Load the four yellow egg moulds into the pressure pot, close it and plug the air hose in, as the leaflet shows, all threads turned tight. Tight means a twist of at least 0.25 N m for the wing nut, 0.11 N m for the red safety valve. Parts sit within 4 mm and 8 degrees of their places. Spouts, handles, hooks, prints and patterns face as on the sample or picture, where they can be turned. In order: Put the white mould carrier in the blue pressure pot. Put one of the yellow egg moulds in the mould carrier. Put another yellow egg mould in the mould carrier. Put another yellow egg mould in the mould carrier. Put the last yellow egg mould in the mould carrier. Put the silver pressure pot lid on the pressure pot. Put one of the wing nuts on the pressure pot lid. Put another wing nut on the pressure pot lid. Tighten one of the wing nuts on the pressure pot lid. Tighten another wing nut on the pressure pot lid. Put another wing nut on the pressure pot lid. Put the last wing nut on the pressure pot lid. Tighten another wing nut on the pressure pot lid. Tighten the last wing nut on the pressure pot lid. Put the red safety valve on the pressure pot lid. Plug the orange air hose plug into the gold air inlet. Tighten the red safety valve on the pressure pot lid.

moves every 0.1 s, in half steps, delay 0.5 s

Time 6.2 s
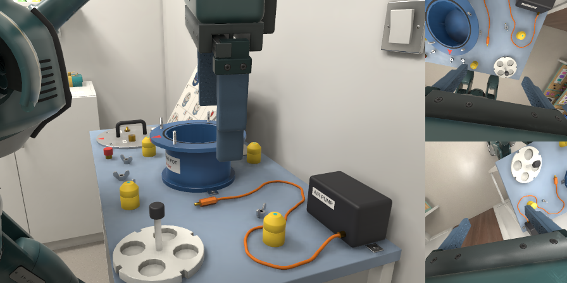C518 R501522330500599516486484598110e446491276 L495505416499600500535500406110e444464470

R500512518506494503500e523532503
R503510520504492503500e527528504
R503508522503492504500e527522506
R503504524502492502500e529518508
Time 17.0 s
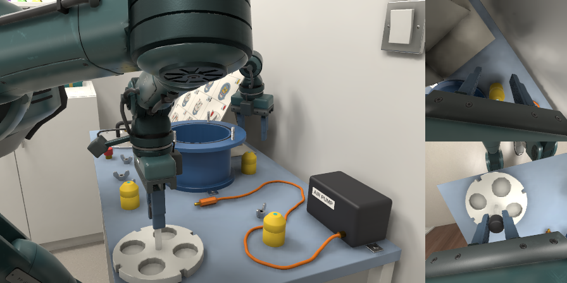C518 R476581384500600500464500593025e495496318 L528576496508599514587500451058e451505493

R500490500 L500488500
R500480500 L500470500
R500464500 L497446496498502500500e494464501
R500454498 L492432487496506503500
R500458500 L481436466493518509500
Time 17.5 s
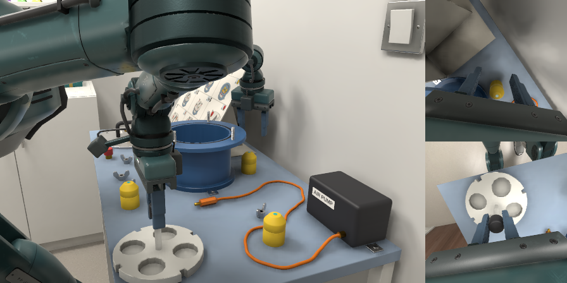C518 R476581384500600500464500593025e495496318 L528574495507599514587500451058e451504493

R500470500 L466452442490534515500
R500484500 L453466420485548522500
L445470404481556525500
L440472395479560527500
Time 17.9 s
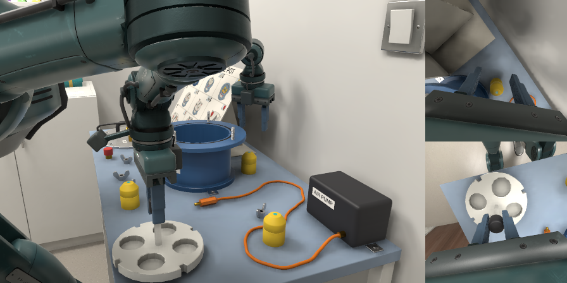C518 R476576384499600500465500594025e494493316 L528566495507599513587500450058e449498493

L440472397479560527500
L443474403481558527500
L448478414483552524500
L461484437486538518500
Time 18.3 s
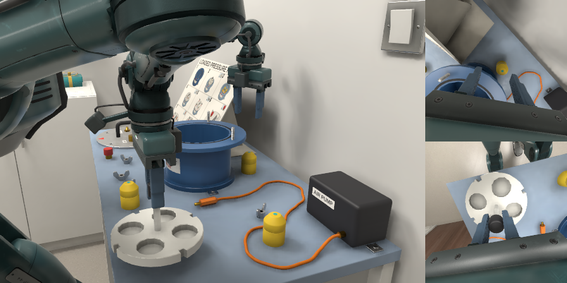C518 R476570384499600500465499594025e493491315 L520557482498600504570505429058e448493494

L477490461491524511500
L490494483495510507500
hold
hold
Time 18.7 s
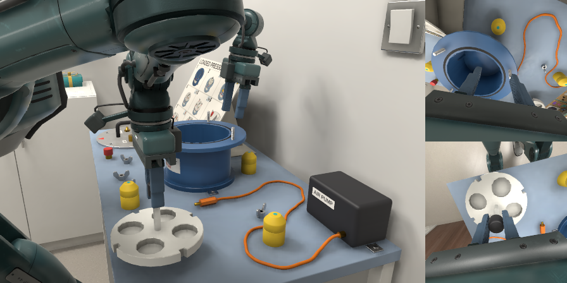C518 R476570384499600500465499594025e493491315 L507551461479598496533503406058e449492490

B501501500
B507505500
B518513500
B530521500
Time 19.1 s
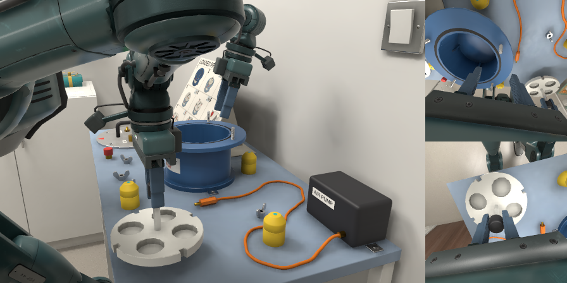C518 R476570384499600500465499593025e493491315 L503549454471596494518500402058e450492488

L503504504500500500500 B537526500
B538527500
B533523500
B522516500
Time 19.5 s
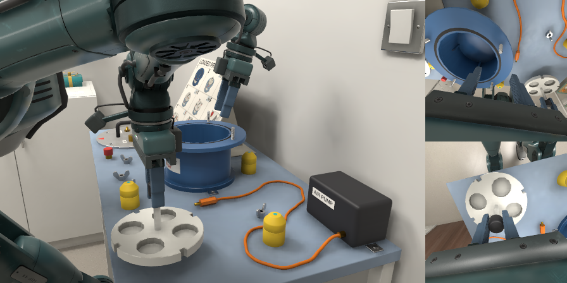C518 R477570385500600501465499593025e495491318 L504549456471596494519500402058e453492492

hold
hold
hold
hold
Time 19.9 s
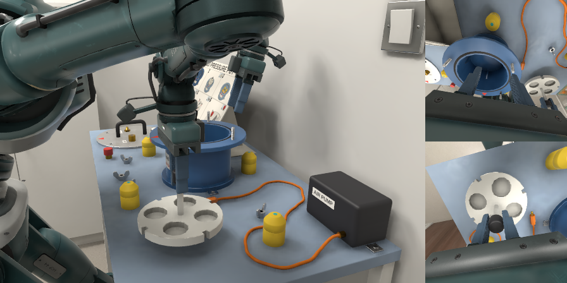C518 R487570401499600500465500593025e505491333 L514549471471596494519500402058e463492507

hold
hold
hold
L511498505501500494500
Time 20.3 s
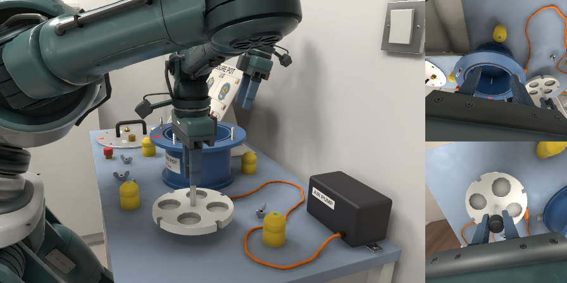C518 R490570404499600500465499593025e506491335 L517549475471596494519500402058e464492509

L522498511502500488500
L530506516504500481500
L532524516504500481500
L524554511502500488500
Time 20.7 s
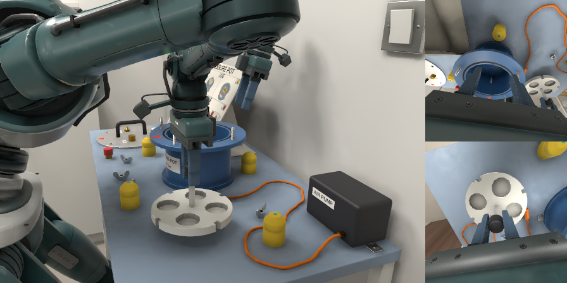C518 R490570404499600500465499593025e506491335 L517549475471596495519500402058e464492509

L511580505501500494500
L500594502
L498590500
L500568500
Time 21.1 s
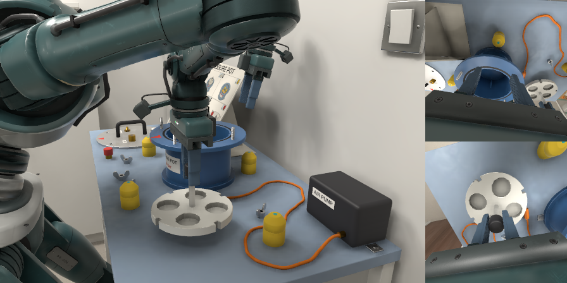C518 R490570404499600500465499593025e506491335 L521550477480598496519500402058e464492510

L500542500
L500518500
hold
L500500500
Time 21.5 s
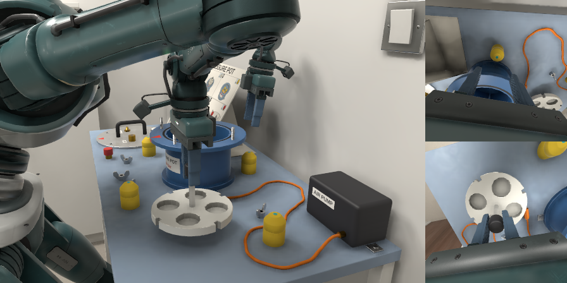C518 R490570404499600500465499593025e506491335 L524566478484599497519500402058e465501511

hold
L500502500
L498514500500502500500
L498530500
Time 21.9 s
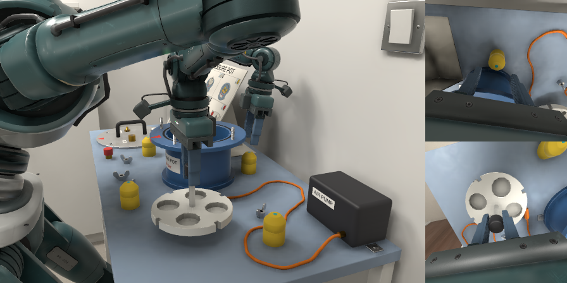C518 R490570404499600500465499593025e506491335 L524574478485599497519500402058e466504511

L496552499e505522495
L498566498e507526491
L498558500e505526493
L500540500
L500518500
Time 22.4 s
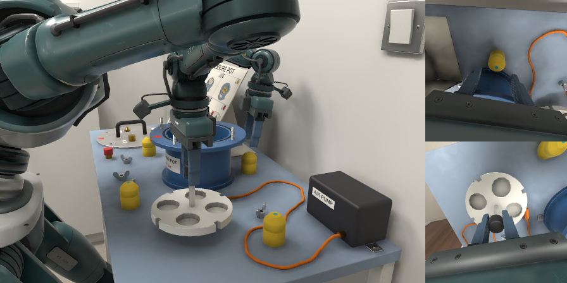C518 R490570404499600500465499593025e506491335 L523576478485599497518500402058e466504511

L500506500
hold
L500500500500500500478
hold
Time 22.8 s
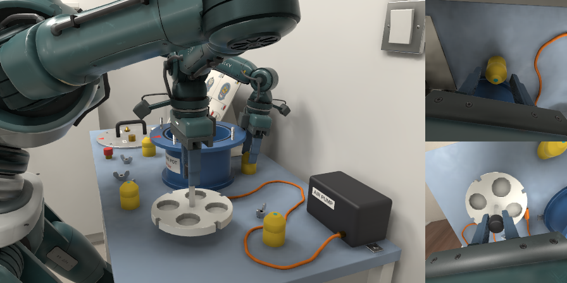C518 R490570404499600500465499593025e506491335 L523588478484599497518500402058e467511510

hold
hold
hold
hold
hold
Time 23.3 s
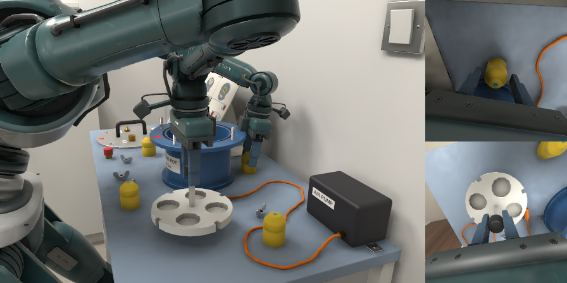C518 R490570404499600500465499593025e506491335 L523589478485599497518500402056e467511510

L500500500500500500495
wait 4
R500486500 L502486502
R500472500 L504468501
R500446500 L508438503
R498426502 L512414502
R500412514500502498500 L516394502
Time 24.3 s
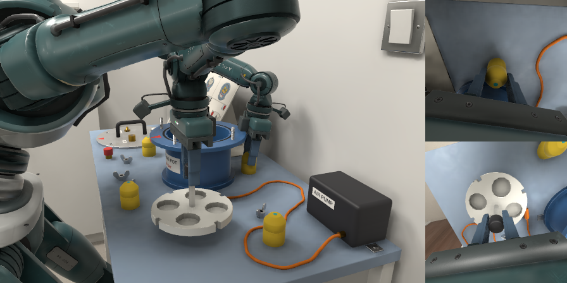C518 R490570404499600500465499593025e506491335 L523589478485599497518500402039e467511509

R501412534500506498500e490448530 L518386502
R500424561500508500500e500444559 L517386504
R499438581500510500500 L511392509
R498448593500512500500 L494410515
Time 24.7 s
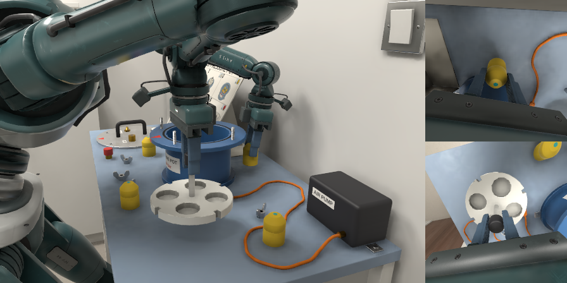C518 R490563404499600500465499593025e505489334 L524580478485599497518500402039e467508510

R499454599500514500500 L471430528
R497456601500514498500e497466599 L443454544
R497458601500514498500e491470596 L423476555
R497464601502514498500e486478595 L407490561e421476585
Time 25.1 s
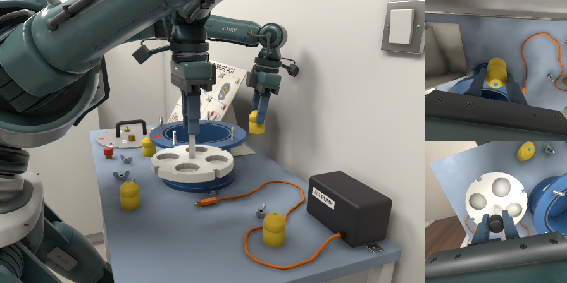C518 R490544416499600500469500595025e504477344 L528554479485599497518500402039e466495507

R498476603502514500500e485488597 L404494563
R500496605502514500500e483498601 L400494566
R500514605500514500500e483510601 L400494566
R499526595500512500500e484518593 L402494566
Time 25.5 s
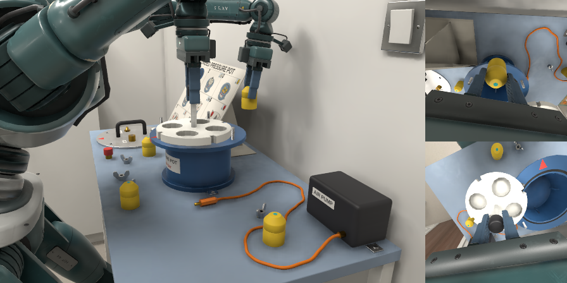C518 R490535437500600499479500598025e504470364 L518544487485599497518500402039e457488519

R499528583500510500500 L402498566
R500522559502508498500 L400504566
R501514534 L402512564
R502506514 L402520564
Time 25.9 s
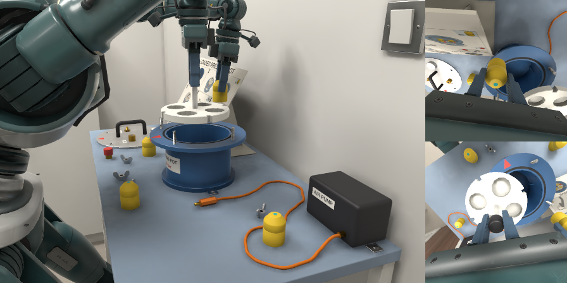C518 R490533458500600500489500599025e501470385 L498543501485599497518500402039e438486535

L403526561
R502498500 L409528559
L420526553
L441518540
